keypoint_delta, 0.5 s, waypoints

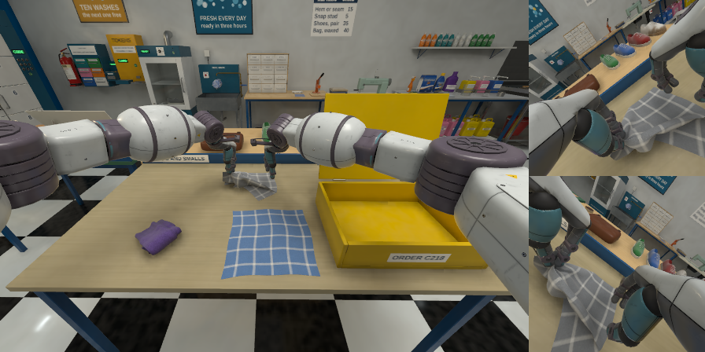R 30 436 753, 1 100 1, -10 -1 99, 40, tips 21 28 153, 34 88 155, 9 88 154. L -150 430 763, 1 100 0, -14 0 -99, 0, tips 21 -46 154, 32 -60 154, 10 -62 155. Base. Head 0 32. Camera 521, 0 52 85, 100 0 0

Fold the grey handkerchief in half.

R497537500500500504501500495t500502500i500497500m500497500 L500500500t503472489i497511495m497512493 B500500500 E500500
